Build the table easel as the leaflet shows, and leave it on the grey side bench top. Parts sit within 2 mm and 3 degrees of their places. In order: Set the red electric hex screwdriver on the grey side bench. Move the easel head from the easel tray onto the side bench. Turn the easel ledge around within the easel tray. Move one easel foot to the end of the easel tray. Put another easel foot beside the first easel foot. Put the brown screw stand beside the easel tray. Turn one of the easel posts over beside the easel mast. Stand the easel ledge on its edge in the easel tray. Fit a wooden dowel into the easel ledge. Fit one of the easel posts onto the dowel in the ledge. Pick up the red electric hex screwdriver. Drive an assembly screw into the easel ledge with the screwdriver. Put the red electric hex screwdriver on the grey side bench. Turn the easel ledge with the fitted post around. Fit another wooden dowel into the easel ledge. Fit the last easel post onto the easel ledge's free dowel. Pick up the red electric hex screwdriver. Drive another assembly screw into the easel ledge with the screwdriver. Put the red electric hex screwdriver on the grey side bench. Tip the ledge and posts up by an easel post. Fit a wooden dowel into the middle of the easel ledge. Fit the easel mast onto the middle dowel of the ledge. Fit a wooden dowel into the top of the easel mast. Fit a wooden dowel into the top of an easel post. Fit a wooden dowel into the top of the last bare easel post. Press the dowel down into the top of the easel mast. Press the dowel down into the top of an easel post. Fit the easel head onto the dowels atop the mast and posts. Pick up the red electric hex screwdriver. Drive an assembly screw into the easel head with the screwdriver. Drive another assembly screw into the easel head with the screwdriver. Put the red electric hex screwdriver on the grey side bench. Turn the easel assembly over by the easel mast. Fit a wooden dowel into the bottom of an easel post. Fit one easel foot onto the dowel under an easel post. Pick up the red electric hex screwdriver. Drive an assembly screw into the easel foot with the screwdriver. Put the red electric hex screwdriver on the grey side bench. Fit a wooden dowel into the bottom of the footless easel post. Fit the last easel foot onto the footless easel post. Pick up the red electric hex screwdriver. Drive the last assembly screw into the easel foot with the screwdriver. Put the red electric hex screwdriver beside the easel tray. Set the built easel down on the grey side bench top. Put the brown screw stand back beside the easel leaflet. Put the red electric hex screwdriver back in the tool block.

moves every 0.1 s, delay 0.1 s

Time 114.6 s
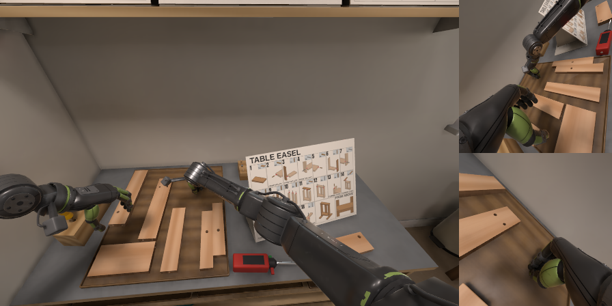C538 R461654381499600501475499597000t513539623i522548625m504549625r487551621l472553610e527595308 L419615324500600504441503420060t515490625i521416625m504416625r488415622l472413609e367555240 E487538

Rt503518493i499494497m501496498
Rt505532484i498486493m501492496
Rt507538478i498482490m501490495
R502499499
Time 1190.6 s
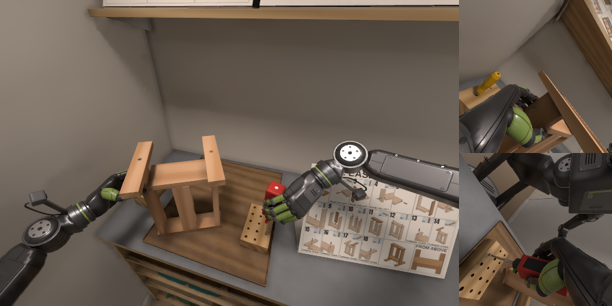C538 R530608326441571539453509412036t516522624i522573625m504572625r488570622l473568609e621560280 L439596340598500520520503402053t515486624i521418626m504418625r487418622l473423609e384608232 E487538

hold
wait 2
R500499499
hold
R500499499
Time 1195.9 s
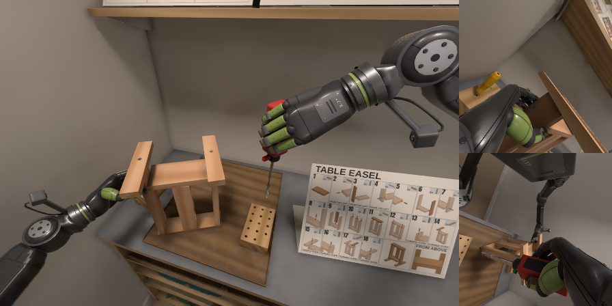C538 R522548327467572561417509445036t515522624i522573625m504572625r488570622l473568609e615543287 L439596340598500520520503402053t515486624i522419625m504418625r488418622l473423609e384608232 E487538

R477456508500513500500e474468522
R474458510500512500500e471465519
R472463512500511500500e468467518
R470473515500509501500e468474517
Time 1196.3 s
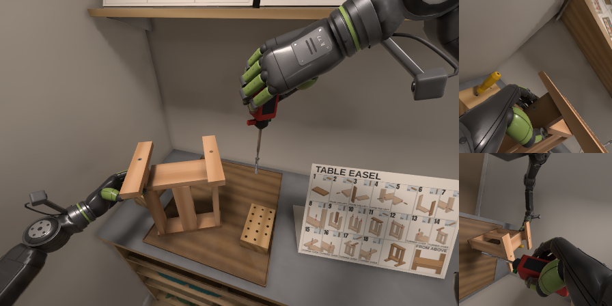C538 R512530332480573566408509462036t515522624i522573625m504572625r488570622l473568609e602529296 L439596340598500520520503402053t515487624i522419625m504418625r488418622l473423609e384608232 E487538

R469484517500506501500e470480515
R470494518501504500500
R472499519501503500500
R473502518501502500500
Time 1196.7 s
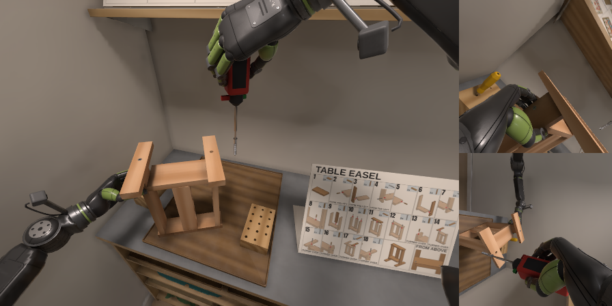C538 R499525340487573567405509471036t515522624i522573625m504572625r488570622l473568609e590522303 L439596340598500520520503402053t515487624i522419625m504418625r488418622l473423609e384608232 E487538

R474502517501502500500t500540484l499498499
R478501514
R484500510501501501500
R490500506
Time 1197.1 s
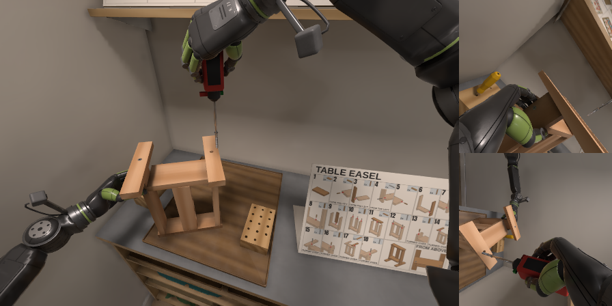C538 R488526347488573568404509473036t515522624i522573625m504572625r488570622l472568609e581521307 L439596339598500520520503402053t516487624i522419625m504418625r488418622l473423609e384608231 E487538

R495499502
R498498500500500500500
hold
hold
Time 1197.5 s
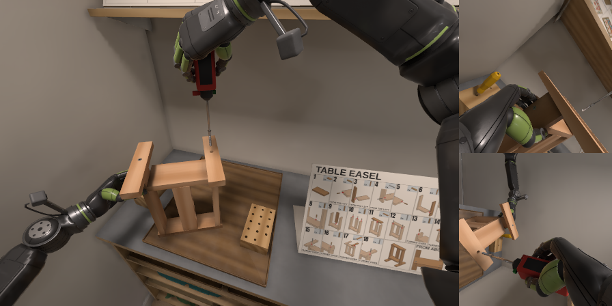C538 R486527349489573568404509474036t515522624i522573625m504572625r488570622l472569609e579520307 L439596339598500520520503402053t516486624i522419625m504418625r488418622l473423609e384608231 E487538

hold
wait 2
R502498498 Lt506448479i498531492
hold
Rl501498500
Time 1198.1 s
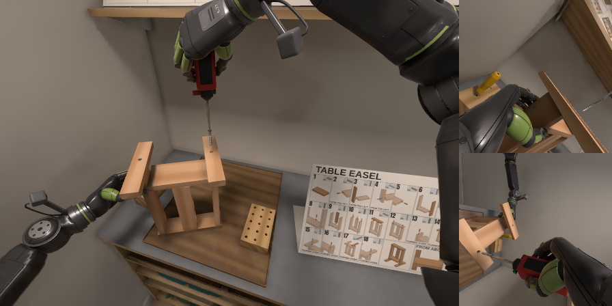C538 R486527349488573568404509474036t515522624i522573625m504572625r488570622l472569609e579520307 L439596339598500520520503402053t516486624i521419625m504418625r488418622l473423609e384608231 E487538

hold
hold
R501503498
R502507499501500501500e505502499
R502507499
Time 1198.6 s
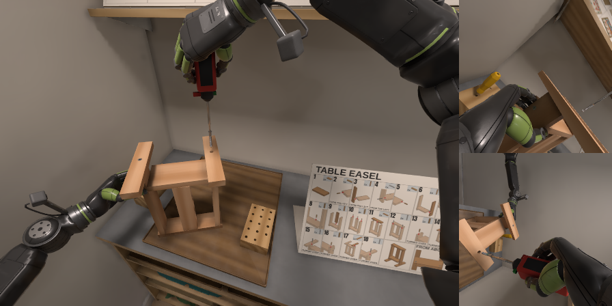C538 R486529349488572568404509474036t515522624i522573625m504572625r488570622l473569609e581521307 L439596339598500520520503402053t516486624i521419625m504418625r488418622l473423609e385608231 E487538

R502504499
hold
hold
hold
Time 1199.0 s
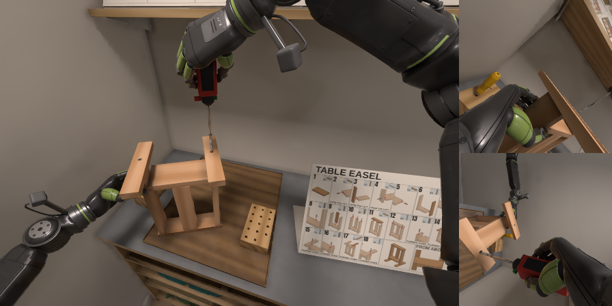C538 R486530349488572568404508474036t515522624i522573625m504572625r488570622l473569609e581522307 L439596339598500520520503402053t516486624i521419625m504418625r488418622l473423609e385608231 E487538

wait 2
R500500498
R500502498
R500503498
R501503498
R501503498
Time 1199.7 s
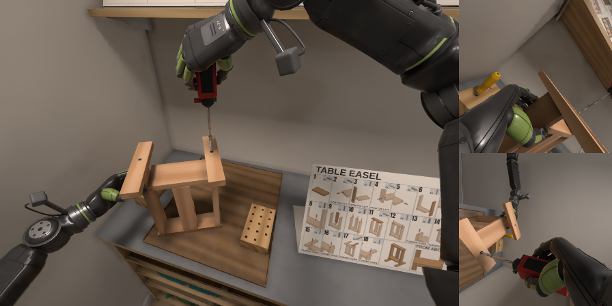C538 R486532349488572568404508474036t515522624i522573625m504572625r488570622l473569609e582522307 L439596339598500520520503402053t516486624i521419625m504418625r488418622l473423609e385608231 E487538

R501503498
R500503498
R500503498
R501503499
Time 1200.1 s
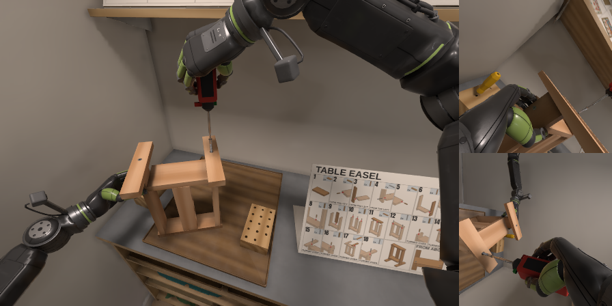C538 R486534349488572568404508474036t515522624i522573625m504572625r488570622l473569609e582523308 L439596339598500520520503402053t516486624i521419625m504418625r488418622l473423609e385608231 E487538

R501503499
R501504498 Lt504448479
R501504498
R501503498
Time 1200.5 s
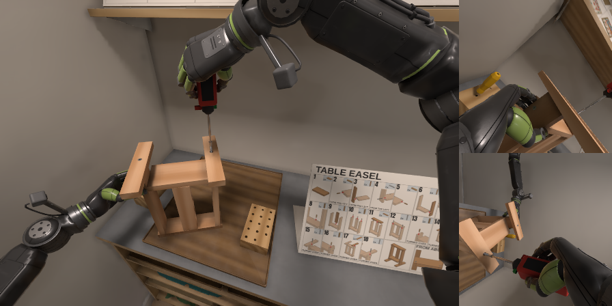C538 R486536349488572568404508474036t515522624i522573625m504572625r488570622l473569609e583525308 L439596339598500520520503402053t516486624i521419625m504418625r488418622l473423609e385608231 E487538

R501503498
R501505499
R501498499 L501499499500500500500
hold
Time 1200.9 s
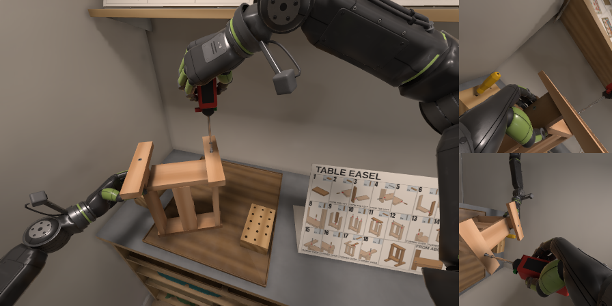C538 R486537349487572569404508474036t514522624i522573625m504572625r488570622l473569609e583525308 L439596340598500520520503402053t515486624i521418625m504418625r488418622l473423609e385608232 E487538

R500498500
hold
hold
hold
R501500499t505552472i498470489m500484494r501491498l500497500
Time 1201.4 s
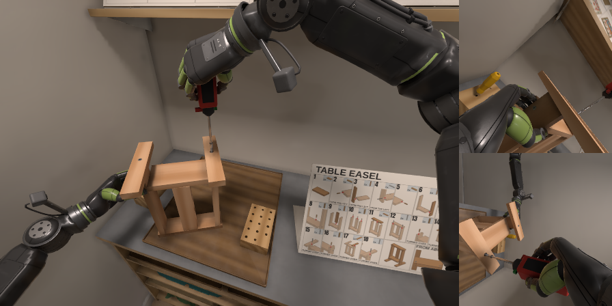C538 R486537349488572568404508474036t514522624i522573625m504572625r488571622l473569609e583525308 L439596339598500520520503402053t516486624i521419625m504418625r488418622l473423609e385608232 E487538

R501502499t507556468i498467488m500482494r501491497
R501504499t507557467i499467487l500496500
R501505499i502466487r501491497
R501505499l502498500
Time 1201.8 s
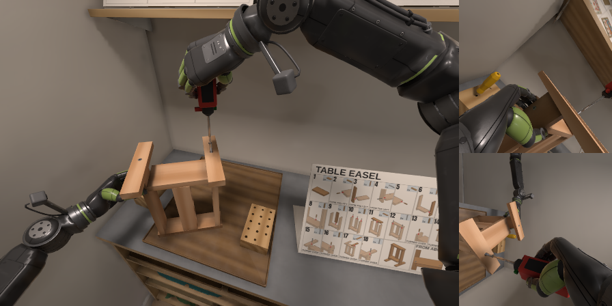C538 R486537349487572569404508474035t513522624i518572625m502571625r488570621l471568609e583525308 L439596340598500520520503402053t516486624i521418625m504418625r488418622l473423609e385608232 E487538

R501507499
Rt510559465i494470488m501484494r499492498l499497499
R503508501i492473489m501485495r499493499l498496499
R503508501
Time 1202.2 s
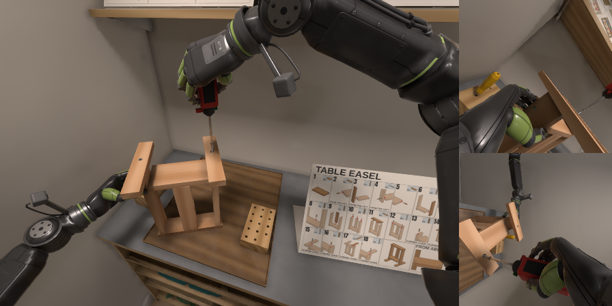C538 R486537349486571569404507473035t511519624i527569624m505570624r488570621l473569609e584526309 L439596340598500520520503402053t516486624i521418625m504418625r488418622l473423609e385608232 E487538

Rt513560464i493472489l499496500
R503507500
Ri495471489r500492498l501497500
R502508501
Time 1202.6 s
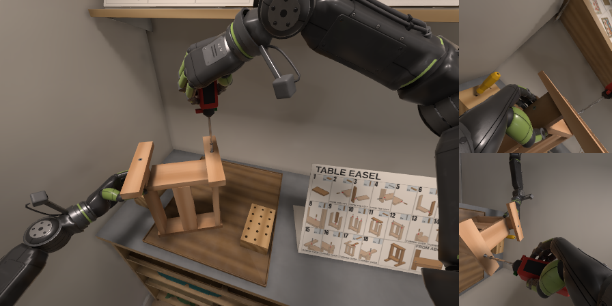C538 R486538349486571569404507473035t511520624i525570625m504570625r488570621l472569609e584526309 L439596340598500520520503402053t516486624i521418625m504418625r488418622l473423609e385608232 E487538

hold
R502507500t514560464
R502507500
R502507500
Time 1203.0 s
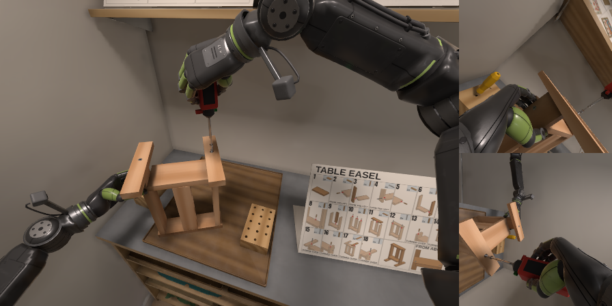C538 R486539349486571569404507473035t511520624i523570625m504570625r488570621l472569609e584526309 L439596340598500520520503402053t516486624i521418625m504418625r488418622l473423609e385608232 E487538

R502507500
R502507501t515560463l500497500
R502507501
R502507500
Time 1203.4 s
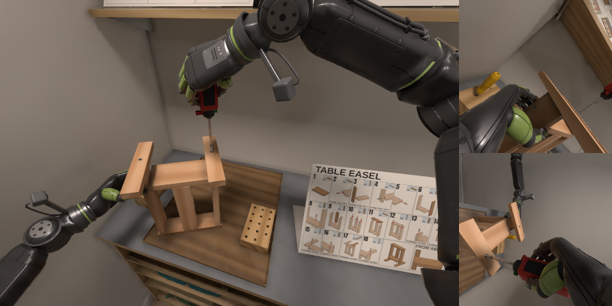C538 R486539349486571569404508473035t512519624i523570625m504570625r488570621l472568609e584527309 L439596340598500520520503402053t516486624i521418625m504418625r488418622l473423609e385608232 E487538

R502507500
R502507500t515561463l500499500
R502507500
R502507500
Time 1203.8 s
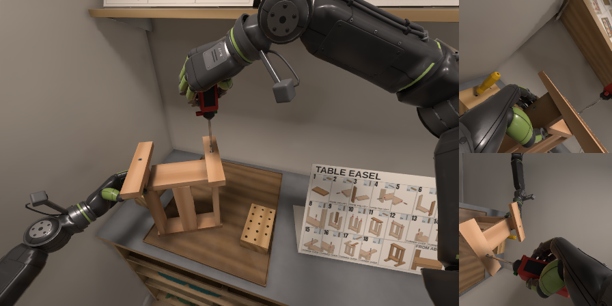C538 R486540349486571569404508473035t512519624i523570625m504570625r488569621l472569609e584527309 L439596340598500520520503402053t516486624i521418625m504418625r488418622l473423609e385608232 E487538

R501507501
R501507501
R502507500t516561463m500486496l501498499
R502507500
